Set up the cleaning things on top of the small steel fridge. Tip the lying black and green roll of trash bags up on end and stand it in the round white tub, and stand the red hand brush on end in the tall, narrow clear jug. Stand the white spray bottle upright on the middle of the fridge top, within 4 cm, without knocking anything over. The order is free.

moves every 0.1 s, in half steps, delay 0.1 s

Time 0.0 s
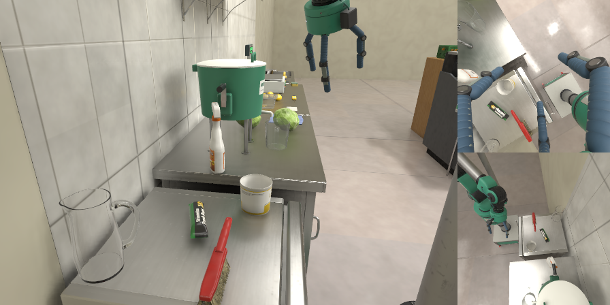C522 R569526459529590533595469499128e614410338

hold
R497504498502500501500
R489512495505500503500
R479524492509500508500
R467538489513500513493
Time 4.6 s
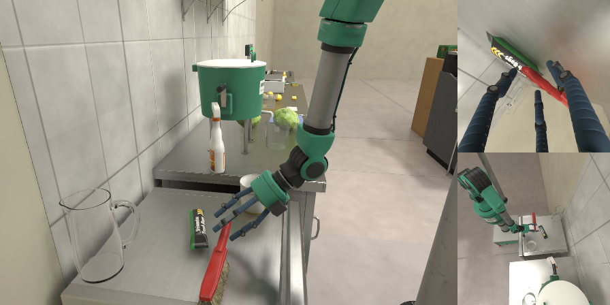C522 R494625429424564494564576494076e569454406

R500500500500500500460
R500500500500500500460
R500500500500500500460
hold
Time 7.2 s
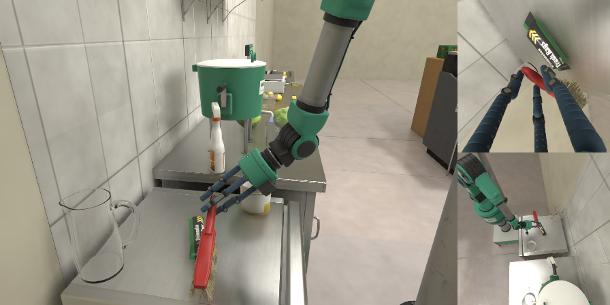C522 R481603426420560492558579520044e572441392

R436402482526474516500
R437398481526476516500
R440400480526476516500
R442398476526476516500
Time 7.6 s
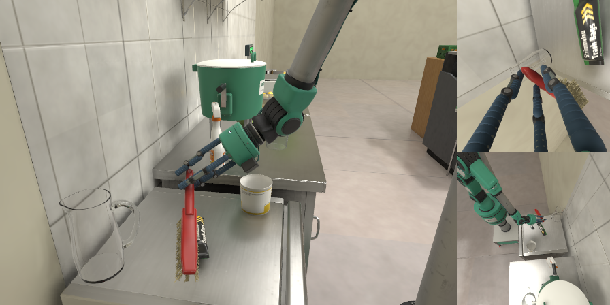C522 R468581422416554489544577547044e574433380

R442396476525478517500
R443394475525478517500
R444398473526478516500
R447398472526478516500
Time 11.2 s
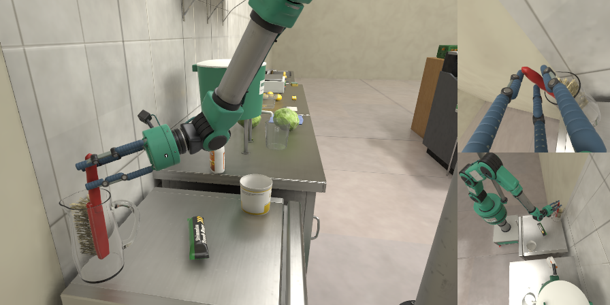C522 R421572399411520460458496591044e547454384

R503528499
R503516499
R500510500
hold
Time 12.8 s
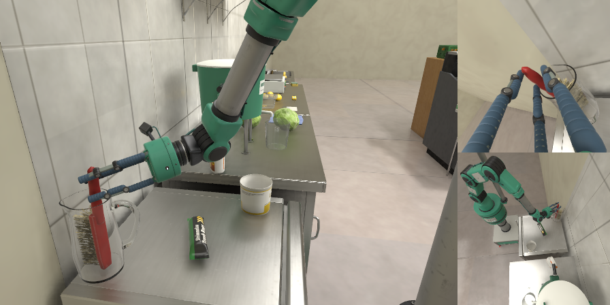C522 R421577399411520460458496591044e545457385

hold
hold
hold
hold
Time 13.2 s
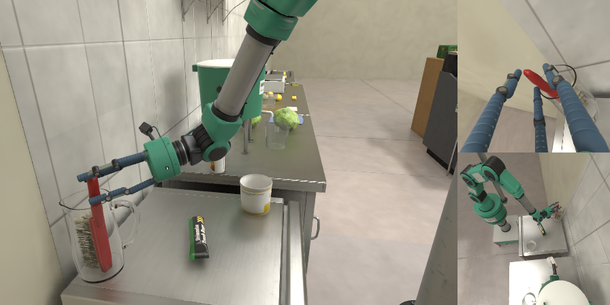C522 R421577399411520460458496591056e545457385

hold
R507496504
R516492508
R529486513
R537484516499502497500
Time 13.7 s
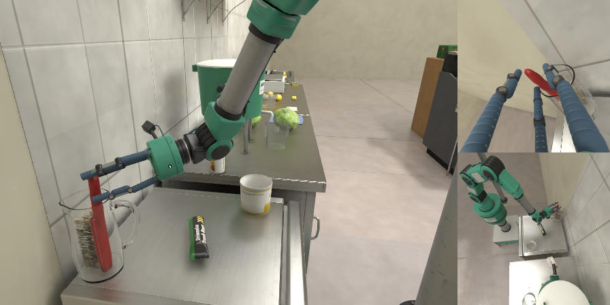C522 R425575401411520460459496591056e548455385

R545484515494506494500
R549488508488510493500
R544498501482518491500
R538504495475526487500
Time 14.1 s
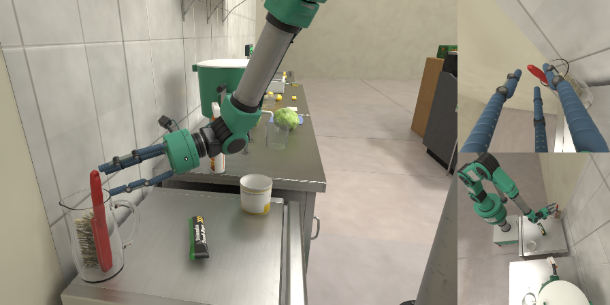C522 R434573403408521466467506594056e555450384

R530512485467532485500
R524518484463536484500
R522524487460538485500
R522524490459538487504
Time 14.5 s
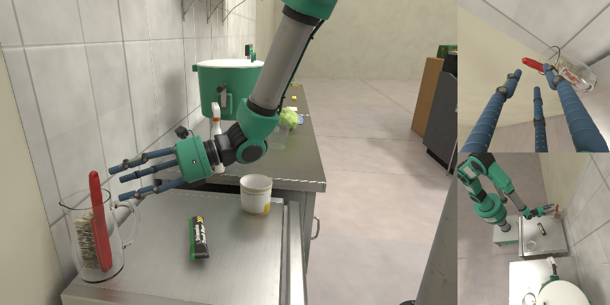C522 R440577400405525484493534594056e558445376

R524526498460538490500
R525524506459538491506
R526524511457538493500
R527524514457538493507
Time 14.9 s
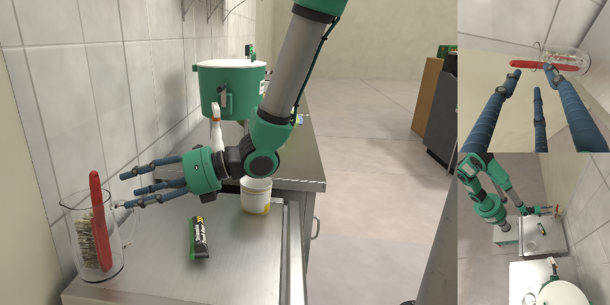C522 R446582401405530502521561576062e558443371

R528526519458540496500
R528526524460540497503
R527528528459540498500
R528526531458540500503
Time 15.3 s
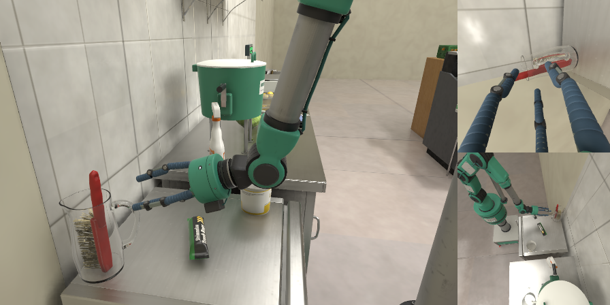C522 R452588406409536520541580544068e557442368

R529526534460540501500
R528526535461540502503
R529526536462542505500
R528526538461542507503
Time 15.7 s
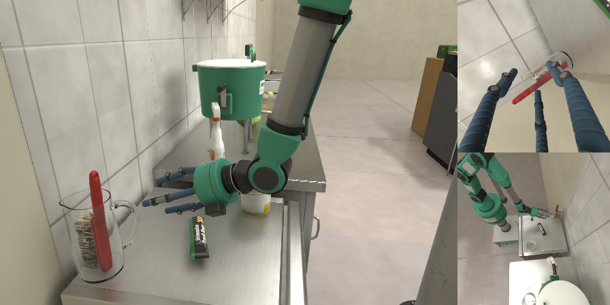C522 R458594414416542534546589504074e556442367

R528526538463542508500
R529526541463544508503
R529526541464544509500
R526524542465544512509
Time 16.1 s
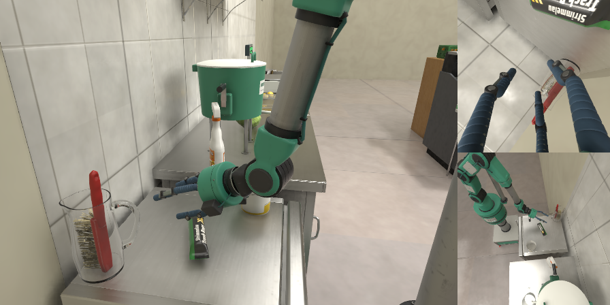C522 R464600422426548546535587465081e555443367

R526524542467546513500
R526524539467546513500
R525524536468546514500
R523522535470548515500
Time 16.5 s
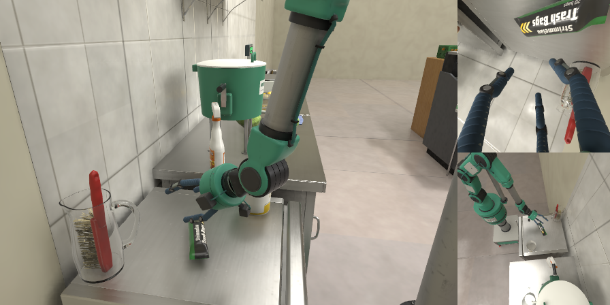C522 R470605431438554556509576436090e553445368

R522520530473548514500
R522518525475548515500
R519518519476550516500
R516518512476550516500
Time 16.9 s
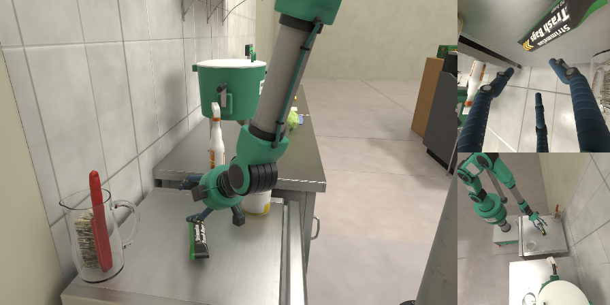C522 R475610436453560565474561425090e549446367

R513518501479552515500
R512514488482552515500
R505510473485550514500
R502506462486548512500
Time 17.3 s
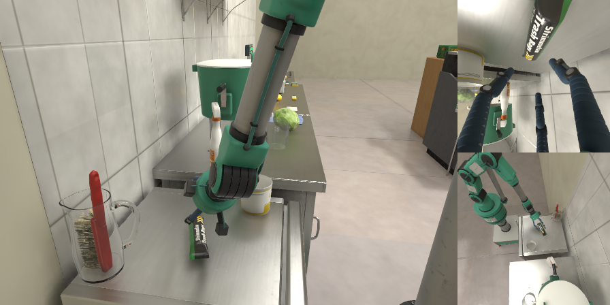C522 R477613434471566570440545433090e544447362

R498504457490542508500
R495502457492534505500
R496502467495524504500
R497498477496514502500
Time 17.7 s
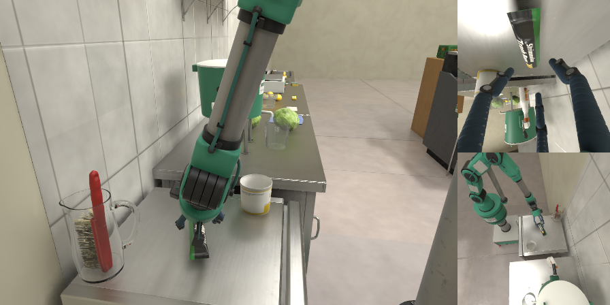C522 R477614426486569571422537449090e538447356

R500500488497506501500
hold
R500500500
Re487498502
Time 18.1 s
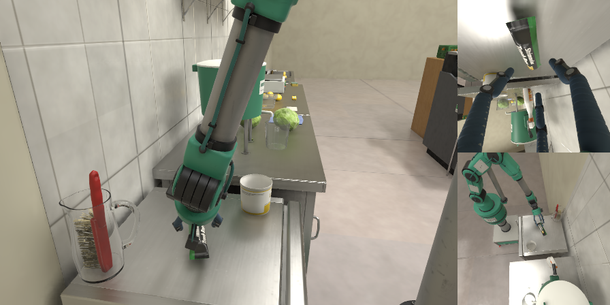C522 R477614424487570571421536450090e537447355

hold
hold
R502508501
R502522501
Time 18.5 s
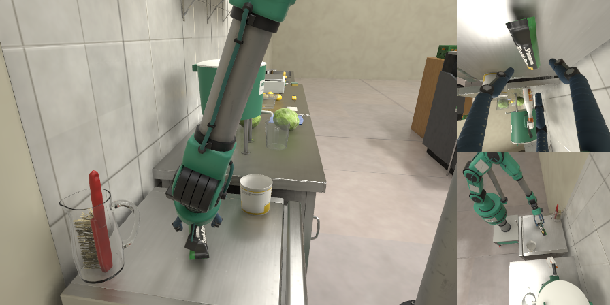C522 R477615424487570571421536450090e536447355

R499542502501502498500
R500552500
R500556500
R503548499
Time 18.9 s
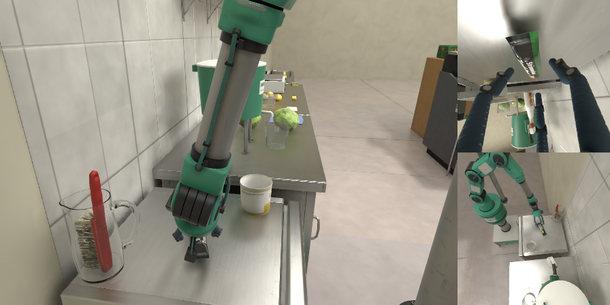C522 R477625424489569571421537452090e530455357

R500532500
R500518500
hold
hold
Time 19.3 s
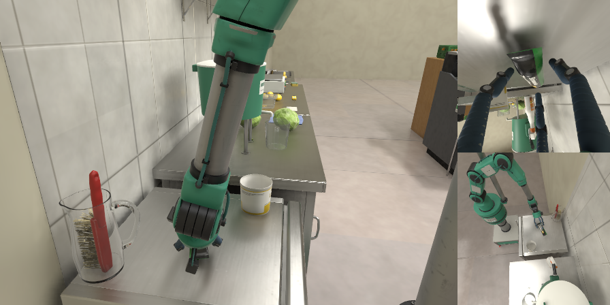C522 R476630424488569571421537451090e527459358

hold
R500500500500500500465
hold
hold
Re525506494
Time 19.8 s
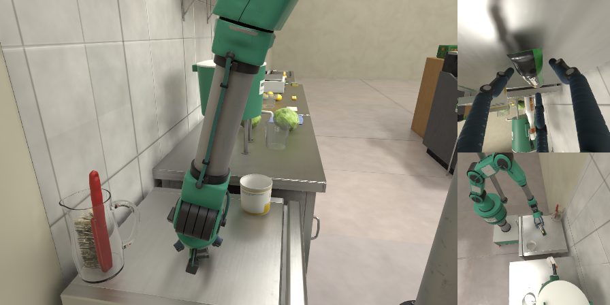C522 R476630424488569571421537451090e527459358

Re525506494
hold
hold
hold
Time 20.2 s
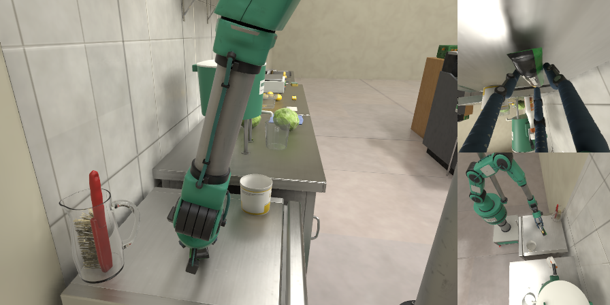C522 R476630424488569571421537451059e528459358

hold
R500500500500500500494
hold
hold
hold
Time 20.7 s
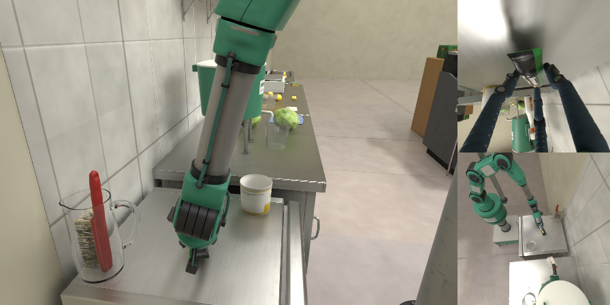C522 R476630424488569571421537452059e528459358

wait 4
R500502500
Re518506497
Re518506497
R502502501499500502500
R502500501
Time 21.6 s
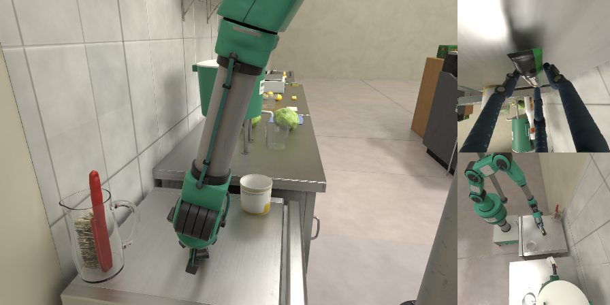C522 R476630424488569571421537451059e529460357

R501494503
R500484504
R498468508
R498456511
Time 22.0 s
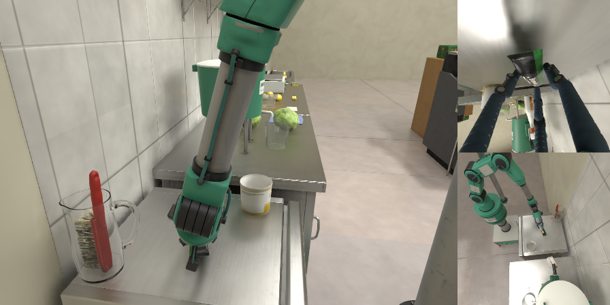C522 R476627425488569571421536451059e531457358

R499442513
R498430515
R499424518
R500422523
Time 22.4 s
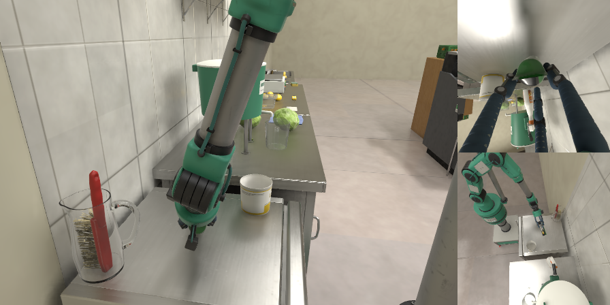C522 R476613429488570571421536451059e539447357

R505424534
R512424542502498501500
R522428553502496501500
R534428563502498501500
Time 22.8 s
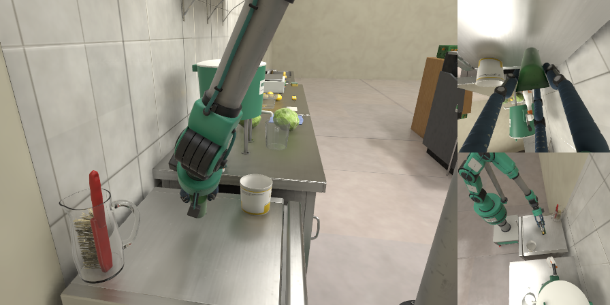C522 R479597438486569571421536450059e551437358

R545426569502500504500
R554426570502500504500
R563426566504502505500
R569428563505506503500
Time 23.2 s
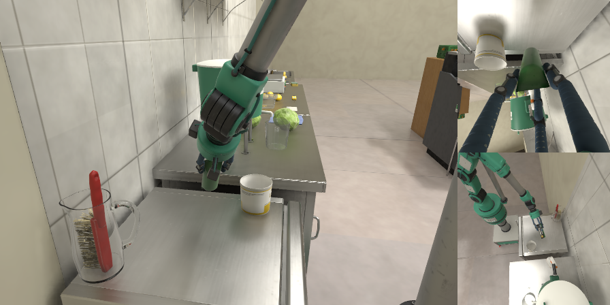C522 R490582453484568571420534450059e566428361

R575432562506510501500
R580442560506512501500
R582462557505512499500
R582478554505514496500
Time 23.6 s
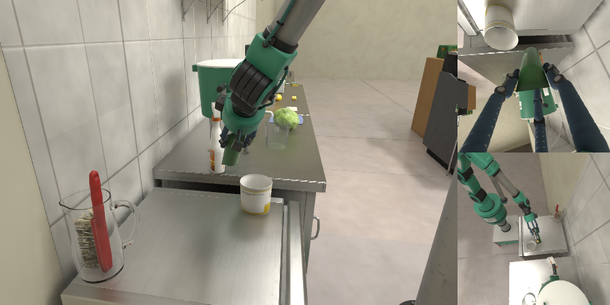C522 R507570466488566574417534456059e579422361

R571492548506514494500e518502513
R558502540503510495500e510508515
R540508527503508495500e502508515
R525508517e496506514
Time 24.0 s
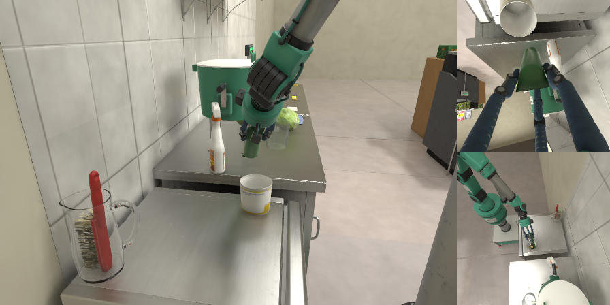C522 R520570475496565576415538463059e582423364

R509506508e495504509
Re498502503
hold
hold
R501498498
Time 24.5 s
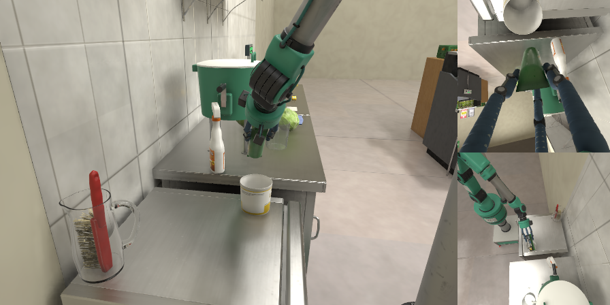C522 R521571476497564577415539464059e582423365

hold
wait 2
R502498501496506500500
R502500501488512500500
R501502503479518499500
